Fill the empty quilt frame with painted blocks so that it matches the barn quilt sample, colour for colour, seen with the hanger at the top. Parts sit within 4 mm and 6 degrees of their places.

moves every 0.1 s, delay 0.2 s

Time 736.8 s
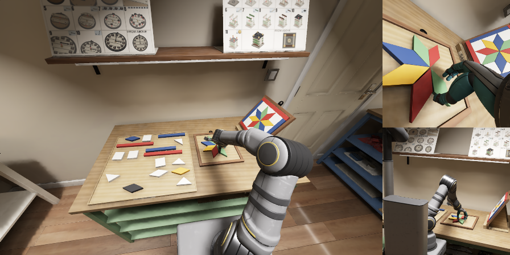C540 R545654378500600499562501579046t512510604i520568605m506568605e551564293

R472489487499495499500
R455494479498493498500
R438498470498490497500
R427499464498488496500e476491490
R422500459498487495500e476492491
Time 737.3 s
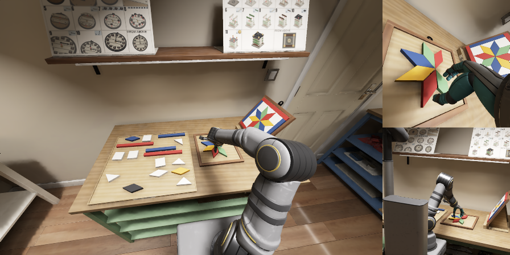C540 R536649373501600498557501582048t513509604i520570605m506569605e547561289

R420500456498487495500e477495494
R421500454497487495500e478497497
R423500453497487495500e479500502
R429503455498487496500e481503508
R438506459498489497500
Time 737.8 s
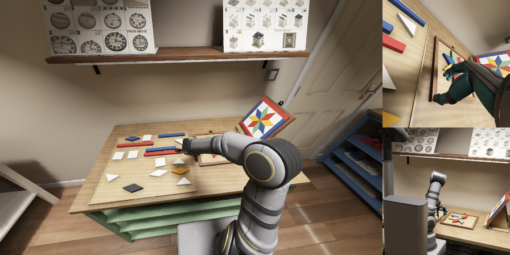C540 R509648358508600496542500591048t513509604i520570605m506569605e541557287

R453507469499491497500
R468506478499494498500
R482504488
hold
hold
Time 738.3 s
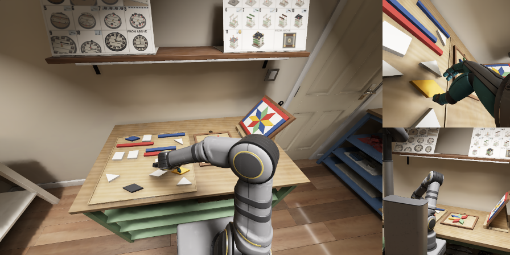C540 R488650344514599496530500595048t513509604i520570605m506569605e535559291

hold
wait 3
R503506500
R505512499500499500500
R505517499
R503518499t500503500i500497500m500497500
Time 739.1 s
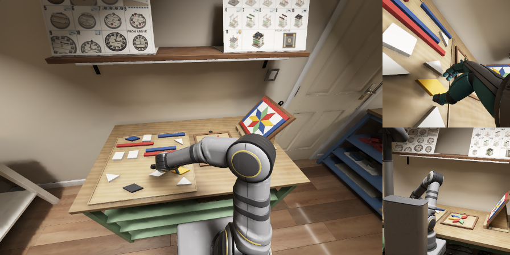C540 R485651346514599496528500596048t513509604i520570605m506569605e533559295

R502514500t500506500i500495500m500495500
R501510501m500495500
Rt500505500i500495500m500495500
Rt499500500i501500500m500499500
Rt500504499i500499500m500498499
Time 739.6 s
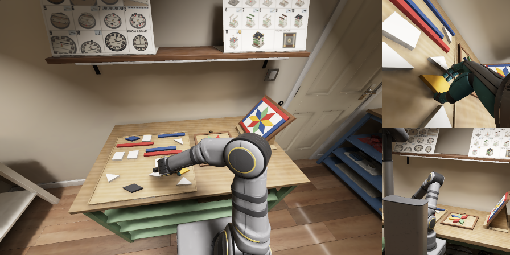C540 R488657343514599496529500596038t513514604i520565605m506565605e533561295

R501500500t500509499i500497500m500496499
Rt501509499
Rt501509499i500495500m500494499
hold
Rt500509499
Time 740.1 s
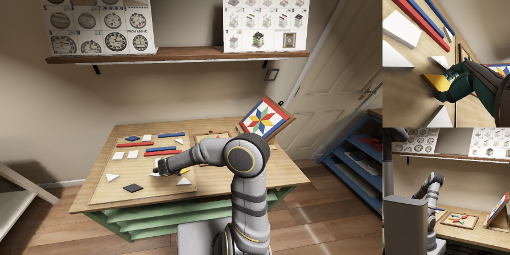C540 R486657346514599496527500596035t513516604i520564605m506563605e532561298

R501498500
R501493500
R501486501
R501480501
R502478502t501509499
R505479504500499500500t501508499
R511483509500498500500i499497499m499495499e508493486
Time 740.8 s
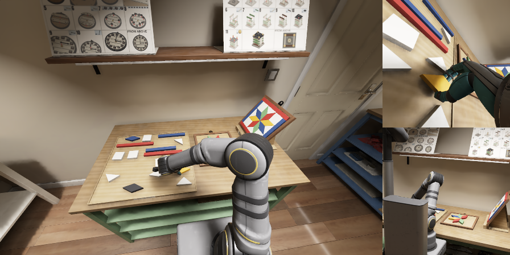C540 R488654343514599496529500596035t513516605i520563606m506563605e534560293

R523489518499496500500m499496499
R537494529499494500500t500507498
R553498542500491500500t500508499
R564499551500489501500t500510499i500496500m500495499
R572500556501488501500t500510499
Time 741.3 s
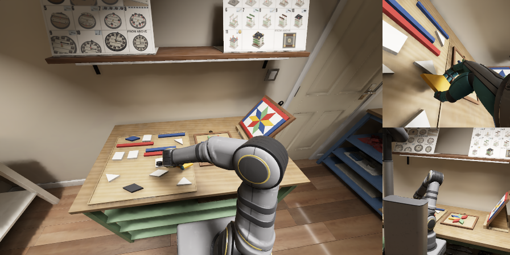C540 R494648352514599496523501597035t513515604i519563605m505563605e537556289

R576500559501487500500e533507507
R578500559501486500500t500509498e540513514
R579500559501486500500
R579501558501487500500t500507499
R576503557501487500500
